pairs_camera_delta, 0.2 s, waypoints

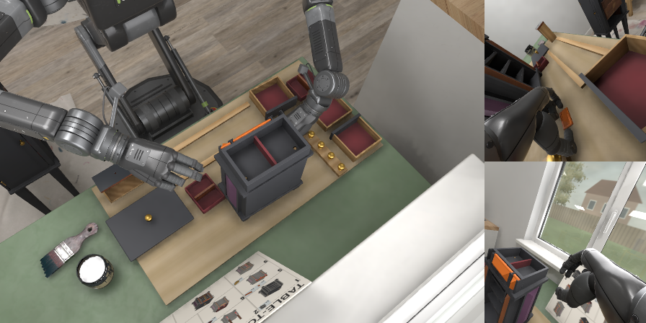R -106 17 875, 60 33 73, 71 20 -67, 26, tips 15 26 124, 24 67 125, 6 67 125, -10 40 66, -22 39 60. L 135 -63 1250, 4 51 86, 88 -42 22, 28, tips 16 -17 107, 16 -76 107, 6 -44 74, -10 -40 66, -21 -39 59. Base. Camera 1887, 1 -43 -90

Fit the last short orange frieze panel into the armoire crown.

R: position x=+1 y=+0 z=+0 grip=-1 thumb thumb_x=+0 thumb_y=+0 thumb_z=+0 index index_x=+0 index_y=+0 index_z=+0 middle middle_x=+0 middle_y=+0 middle_z=+0 ring ring_x=+0 ring_y=+0 ring_z=-1 little little_x=+1 little_y=+0 little_z=+0 | L: position x=+0 y=+0 z=+2 rotation rx=+0.2 ry=+0.1 rz=+0.0 grip=+2 thumb thumb_x=+0 thumb_y=+1 thumb_z=+0 index index_x=-1 index_y=-4 index_z=+2 middle middle_x=+0 middle_y=+0 middle_z=+0 ring ring_x=+0 ring_y=+0 ring_z=+0 little little_x=+0 little_y=+0 little_z=+0
